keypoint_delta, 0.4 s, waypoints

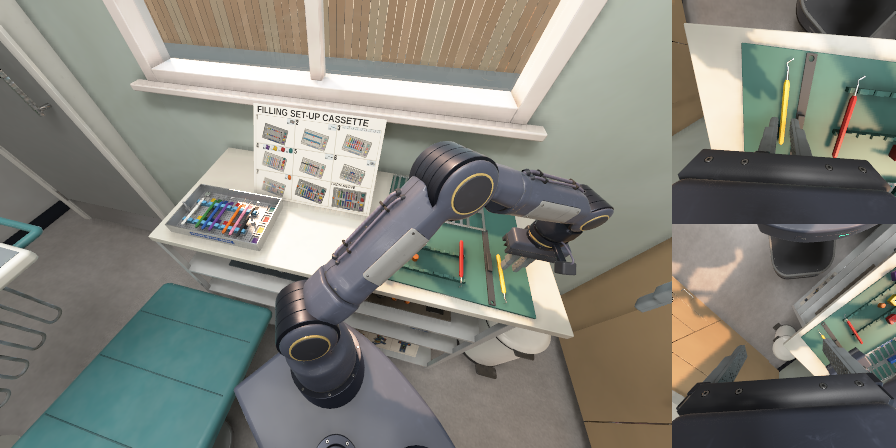R 449 312 67, 0 100 0, -62 0 78, 110. L 456 560 303, 0 100 0, -96 0 27, 17. Base. Head 52 52. Camera 621, 0 78 62, 100 0 0

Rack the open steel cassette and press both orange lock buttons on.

R500500500501500500501500500 L501535500 B500500500
